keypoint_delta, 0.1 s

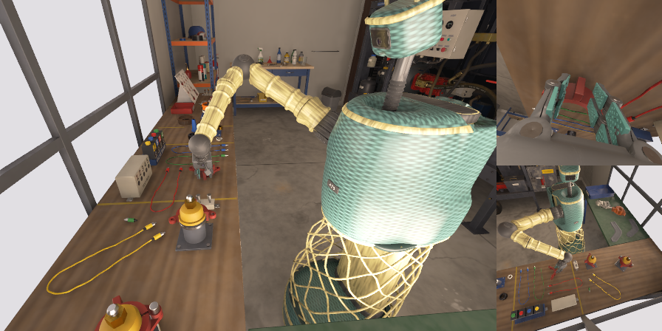R -208 601 953, -8 87 49, -99 0 -16, 44. Base. Camera 651, 0 51 86, 100 -1 0

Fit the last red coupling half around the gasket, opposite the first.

R500514500 B500500500
